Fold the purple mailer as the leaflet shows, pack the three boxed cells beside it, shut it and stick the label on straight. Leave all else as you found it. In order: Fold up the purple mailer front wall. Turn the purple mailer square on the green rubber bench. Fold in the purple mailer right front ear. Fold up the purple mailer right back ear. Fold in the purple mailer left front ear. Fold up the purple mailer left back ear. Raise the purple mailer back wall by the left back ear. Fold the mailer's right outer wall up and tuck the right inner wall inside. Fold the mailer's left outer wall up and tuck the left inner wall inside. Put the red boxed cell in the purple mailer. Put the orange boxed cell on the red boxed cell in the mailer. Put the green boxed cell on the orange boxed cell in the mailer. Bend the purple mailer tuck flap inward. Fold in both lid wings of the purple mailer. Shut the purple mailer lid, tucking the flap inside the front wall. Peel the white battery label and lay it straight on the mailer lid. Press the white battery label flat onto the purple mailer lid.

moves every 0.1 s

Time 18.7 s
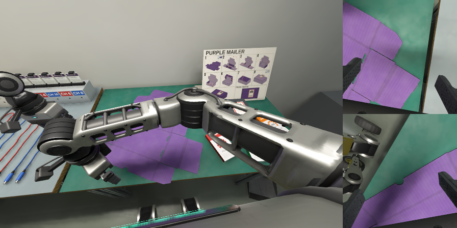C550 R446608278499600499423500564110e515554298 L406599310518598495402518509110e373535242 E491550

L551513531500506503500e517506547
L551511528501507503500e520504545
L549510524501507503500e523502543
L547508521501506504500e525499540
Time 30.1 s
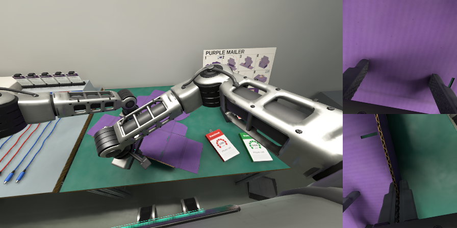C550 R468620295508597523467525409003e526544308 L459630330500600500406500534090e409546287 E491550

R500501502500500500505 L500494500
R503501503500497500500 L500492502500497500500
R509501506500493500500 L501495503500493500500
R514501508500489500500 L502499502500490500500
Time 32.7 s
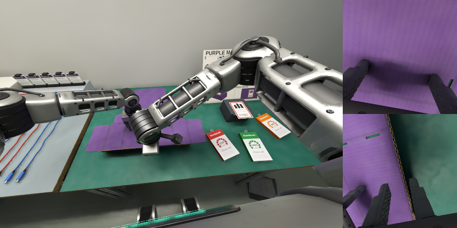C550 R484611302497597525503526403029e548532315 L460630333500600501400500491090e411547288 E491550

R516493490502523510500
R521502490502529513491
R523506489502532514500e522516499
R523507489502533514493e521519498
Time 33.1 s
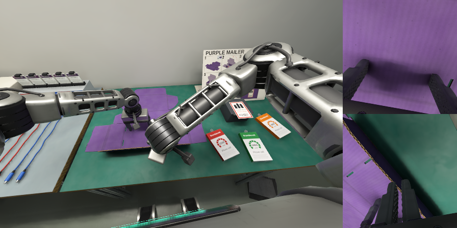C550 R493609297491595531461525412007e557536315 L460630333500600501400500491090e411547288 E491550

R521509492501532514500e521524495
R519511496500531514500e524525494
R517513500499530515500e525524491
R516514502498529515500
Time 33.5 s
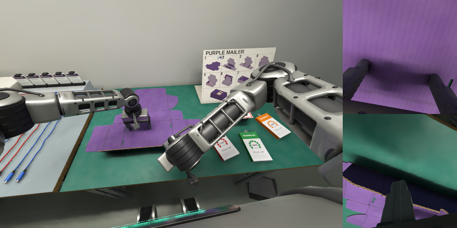C550 R501614294487592537421513440000e567546313 L460630333500600501400500491090e411547288 E491550

R515515504498528515500
R514516505498527515500
R515516507497525514500
R517516510495522513500e534509482
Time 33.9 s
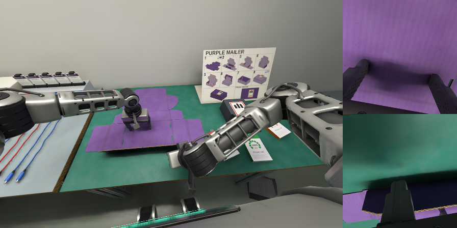C550 R507619295483590540404494472000e581556306 L460630333500600501400500491090e411547288 E491550

R521515515493515511500e541495482
R523513521491507508500e543484482
R518506529492501505500e532477488
R508498533493499503500
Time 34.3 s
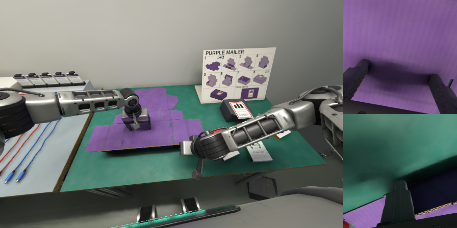C550 R517625302477591534403478492000e597551299 L460630333500600501400500491090e411547288 E491550

R497493534494499501500
R487490534494499500500
R477490530495498499500
R470492523495498499500
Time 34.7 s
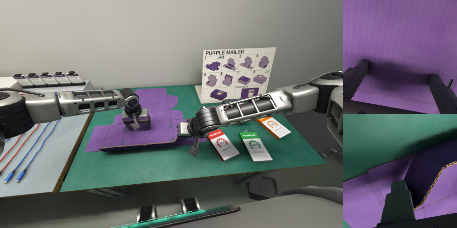C550 R513621317475594525403476492000e594544303 L460630333500600501400500491090e411547288 E491550

R465495513495499500500e466495519
R463498504495499500500
R464502494495499499500
R468506485494499499500
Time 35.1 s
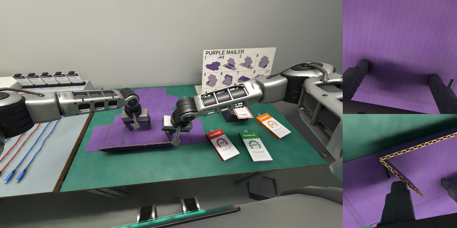C550 R499619320475595518403476492000e579544310 L460630333500600501400500491090e411547288 E491550

R475508480495499500500
R483507480496499501500
R491505487498499500500
hold
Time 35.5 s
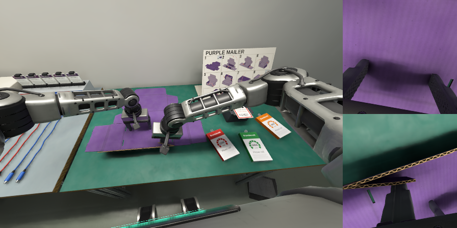C550 R490622311475596512403476492000e572548312 L460630333500600501400500491090e411547288 E491550

hold
hold
hold
hold
R500503502
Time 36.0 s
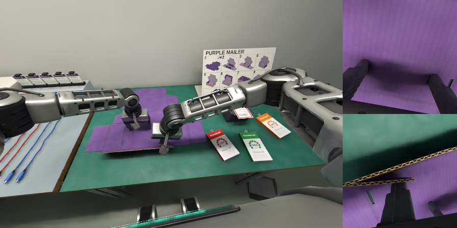C550 R490622311475596512403476492000e572548311 L460630333500600501400500491090e411547288 E491550

hold
hold
hold
R514497517
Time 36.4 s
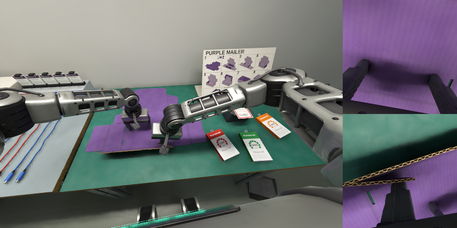C550 R490622311475596511403476492000e572548311 L460630333500600501400500491090e411547288 E491550

R529493531499500499500e528484496
R541494529497500498500e533482493
R543498520495500496500
R538502526495504495500
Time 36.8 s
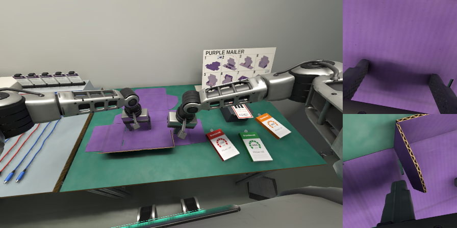C550 R508620322479598507402480494000e584542309 L460630333500600501400500491090e411547288 E491550

R529505537496509493500
R523507545496512491500
R519508549496512491500
R519508550496513492500e478500509
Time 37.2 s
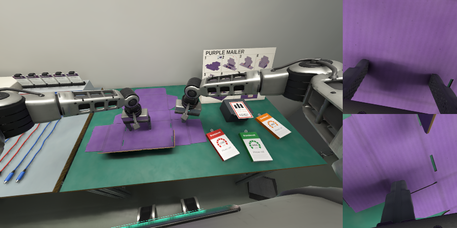C550 R518623342492600504401492512000e583541309 L460630333500600501400500491090e411547288 E491550

R518509548496513492500
R514510541497511493500
R509514530498508495500
R502518517499504497500
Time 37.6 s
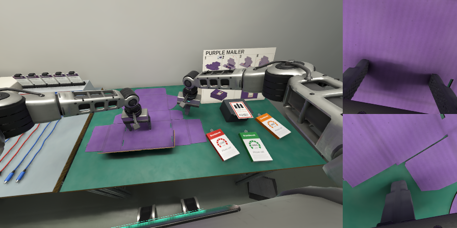C550 R523627357501600500403501526000e573544312 L460630333500600501400500491090e411547288 E491550

R497520506
R494514502
R494506501
R490503501
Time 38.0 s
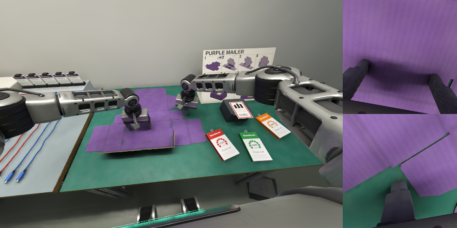C550 R522631357502600500404502526000e568547312 L460630333500600501400500491090e411548288 E491550

R488502500
R491501500500500501500
R493499500500500504500
R493496500499500509500
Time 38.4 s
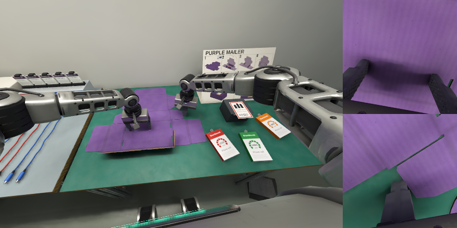C550 R520631357500600500404500527000e568547312 L460630333500600501400500491090e411547288 E491550

R492493500498499515500
R491490500498499519500
R489488500498500520500
R487486499498500520500e521502493
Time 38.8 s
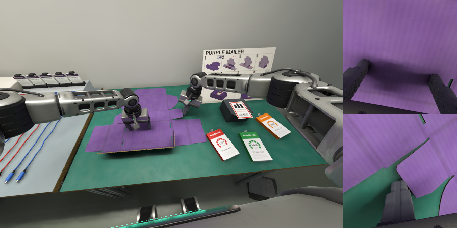C550 R519626357475597497407477527000e577548310 L460630333500600501400500491090e411547288 E491550

R484486499499500520500e518503493
R477487496499500520500
R468489493498500519500
R463490494498500514500
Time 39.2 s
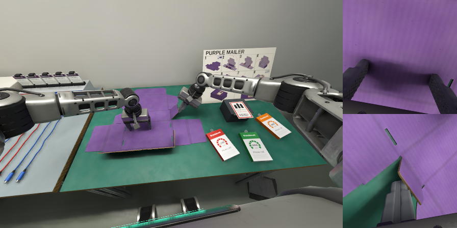C550 R509620355450587496416453528000e583551307 L460630333500600501400500491090e411547288 E491550

R457491496499500508500
R455502497500500501500
R459513498500500497500e466503509
R471517499500500496500e470502507
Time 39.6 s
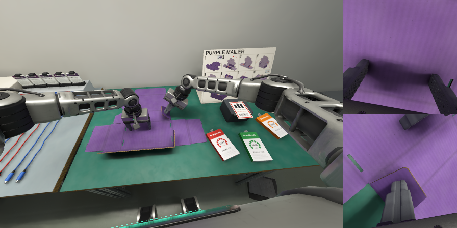C550 R493621353448586495417451527000e572553310 L460630333500600501400500491090e411547288 E491550

R483516500500500496500
R491514501500500497500
R494512501500500497500
R497508501
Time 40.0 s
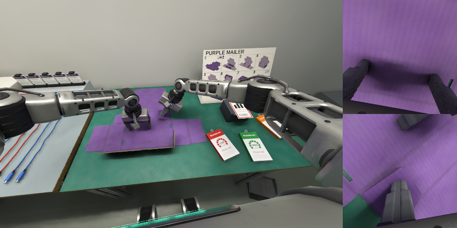C550 R488627353453588496414456527000e565554311 L460630333500600501400500491090e411547288 E491550

hold
R500502501500500500500
hold
hold
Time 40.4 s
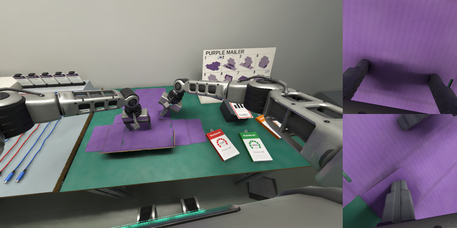C550 R488627353453588496414456527000e565555311 L460630333500600501400500491090e411547288 E491550

R510487498500500493500 L491499493499500500473e491493497
R518473493501499486514 L481482490499501500460
R515471485504497483500 L470474488502501498463
R505481476507494483540 L464480483503500496460
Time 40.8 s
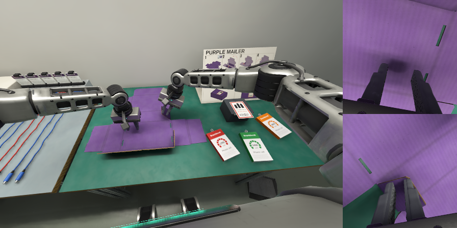C550 R493617347471596499407472523028e568545312 L451623328501600502400502492022e403542284 E491550

R489495475511489483539 L458490480504500495500
R473504476514485483540 L455494479504500495491
R466508477514484484533e450489503 L454496478504500495500
R469510480513485486508 L455498477505500495500
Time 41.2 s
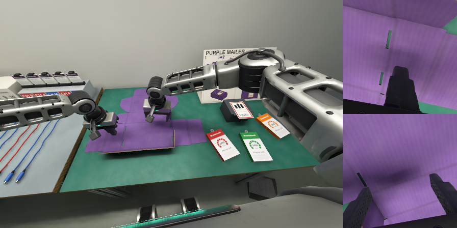C550 R482618337494599515400494499090e554539314 L432620319509599508401510492000e385539266 E491550

R477518488509490491500 L458499477505499495500
R485526494504496496500 L462500476505499495500
R492527498501499499500 L472503471506499495500
R496523499 L483506464508499496500
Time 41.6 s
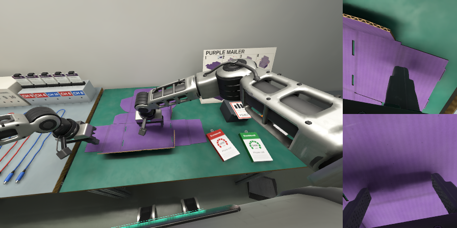C550 R476628335499598520400501492090e542543312 L417621306516597518402518492000e374537244 E491550

R498519499 L495508458509498497500
R500515500 L504509456509498497500
R501515500 L512510466508498497500
L517510482507498498500
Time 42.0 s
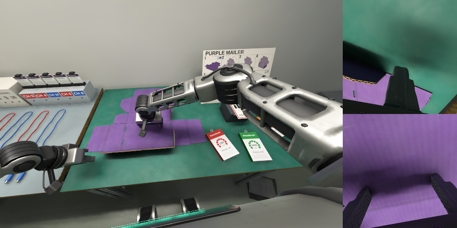C550 R475630336498598521400500492089e540546313 L420624291519593531403523492000e371536226 E491550

L524510503505499499500
L528509518503500499500e503512531
L518506517502500500500e503508525
hold
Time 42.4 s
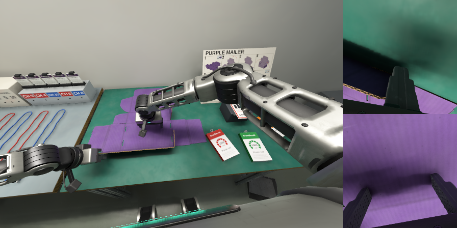C550 R475630335498598521400500492089e540546312 L429627295520591536403524493000e372540234 E491550

L500501501
hold
L499500504
L498495516498500500500
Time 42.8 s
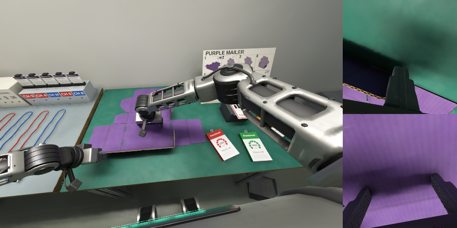C550 R476630335498598521400500492089e540546312 L429627295520591536403524493000e372540234 E491550

L498489528496500499500
L504486534495501499500
L511487533495502500500
L520489529495502500500
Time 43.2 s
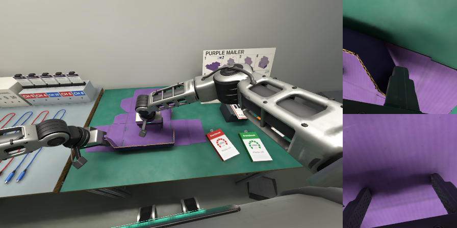C550 R476630335498598521400500492089e540546312 L432621309521594529403524493000e374539245 E491550

L526492523495501499500e513498537
L532496515495501499500
L534499508495501500500
L534503498495501499500
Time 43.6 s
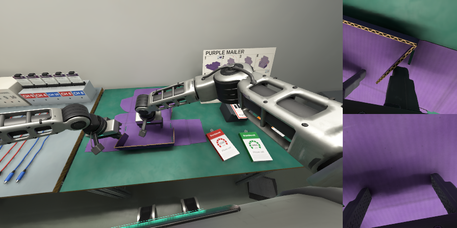C550 R476630335498598521400500492089e540546312 L446619314522595521403524492000e380540260 E491550

L531507490495501499500
L525509485496501499500
L518509484497501499500
L510507489
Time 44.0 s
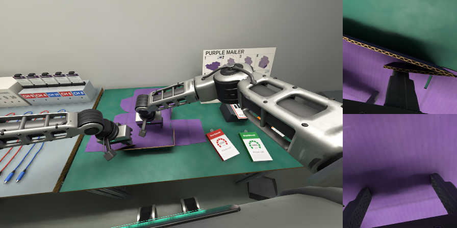C550 R476630335498598521400500492089e540546312 L456622307523596516403524492000e384543266 E491550

L503503497499500500500
hold
hold
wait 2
L499502502
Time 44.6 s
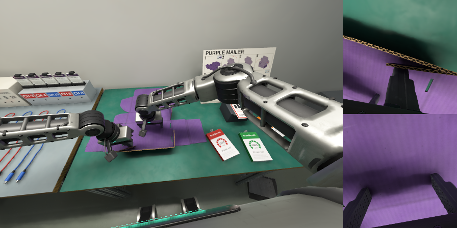C550 R476630335498598521400500492089e540546312 L456622307523596516403524492000e385543266 E491550

L498503503
hold
hold
L484495513
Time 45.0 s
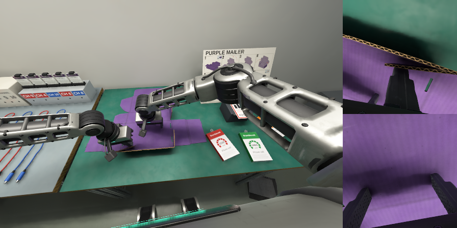C550 R476630335498598521400500492089e540546312 L456622307523596516403524492000e385544266 E491550

L467489523499500500500
L457491519497501501500
L456497510496504503500e491487488
L461501513497511505500e497491497
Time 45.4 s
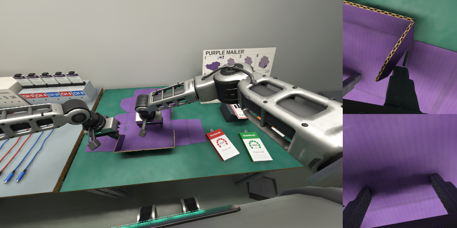C550 R476630335498598521400500492089e540546312 L440619314521597512403522494000e381539261 E491550

L469504519498519506500
L477507525499526506500
L480507530500530506500
L482507532500531507500
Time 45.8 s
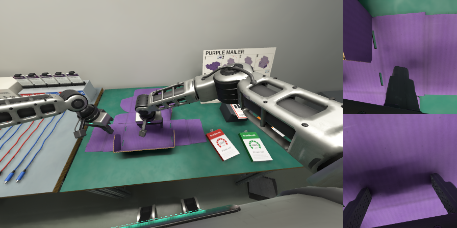C550 R476630335498598521400500492089e540546312 L428621324515599504405513528000e384539266 E491550

L482507532500532507500
L482507531500532507500
L481506531501531506500e520502522
L481506532501531506500
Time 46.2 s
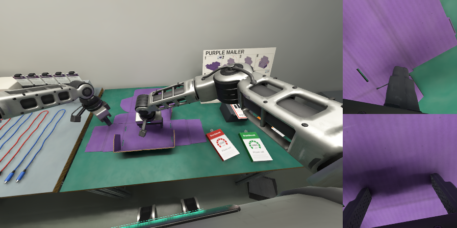C550 R476630335498598521400500492089e540546312 L421623337506600499427505568000e392541276 E491550

L481507532501530507500
L486511525501524505500
L492514518501517504500
L498518511500509502500
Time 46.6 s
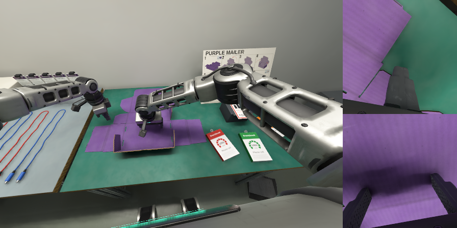C550 R476630335498598521400500492089e540546312 L415627347499600500456500590000e401544283 E491550

L502519506500503501500
L504514502
L505506502
L509504502
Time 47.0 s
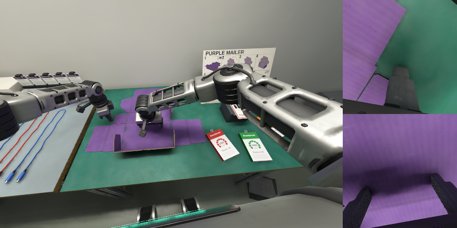C550 R476630336498598521400500492089e540546313 L416631349497600500458499591000e405547285 E491550

L513504502
L510503501500500498500
L507501501500501496500
L507498501500501490500
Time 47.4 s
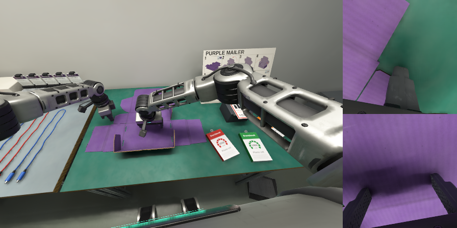C550 R476630335499598521400500492089e541546312 L418631349498600500458499591000e405547285 E491550

L508494501501500485500
L509491501501500481500
L511489501501500480500
L513487502501500479500
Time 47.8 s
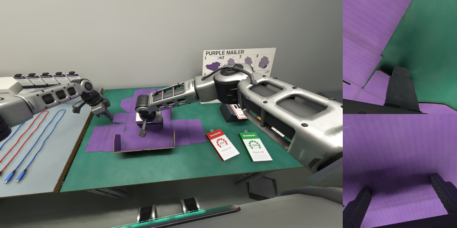C550 R476630335498598521400500492089e541546312 L419627349521598502459507591000e400549281 E491550

L516486502501500479500e494502494
L522488500502500480500
L530490498502501481500
L537490500501500486500
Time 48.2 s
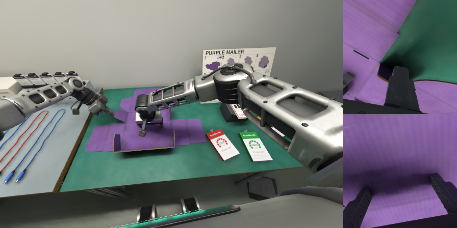C550 R475630335498598521400500492089e540546312 L427621348548588504463516592000e397550278 E491550

R501515500 L542491503500500493500
L544502505499500499500
L540513505499500502500e516503512
L529518504499500503500
